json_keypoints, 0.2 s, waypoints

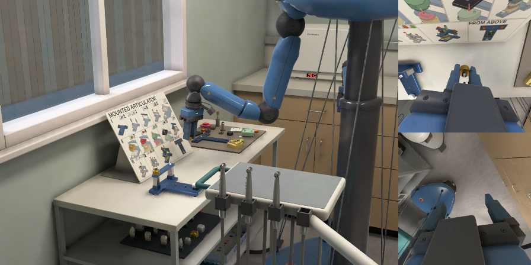R 319 -456 883, 0 0 -100, 0 -100 0, 94. L 299 557 924, 10 9 -99, 25 -97 -6, 24. Base. Camera -1419 1698 1563, 79 -55 -29, -57 -82 -1
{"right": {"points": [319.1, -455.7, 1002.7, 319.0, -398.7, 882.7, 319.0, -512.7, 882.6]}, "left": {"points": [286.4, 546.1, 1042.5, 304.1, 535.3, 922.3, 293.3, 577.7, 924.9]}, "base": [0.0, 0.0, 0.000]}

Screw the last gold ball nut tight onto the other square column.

{"right": {"points": [319.0, -455.6, 1002.8, 319.0, -398.6, 882.8, 319.0, -512.6, 882.8]}, "left": {"points": [259.2, 589.3, 1046.7, 272.3, 589.7, 927.0, 262.5, 607.1, 927.7]}}
